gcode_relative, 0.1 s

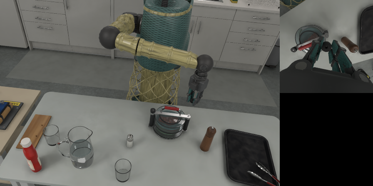R 596 299 260, 0 0 -100, 51 86 0, 27. Base. Camera 1578 203 1071, -75 -15 -65, -26 96 7

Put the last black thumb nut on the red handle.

G91 G1 X-0.2 Y1.1 Z-13.5 A0.0 B0.0 C0.0 S0.1
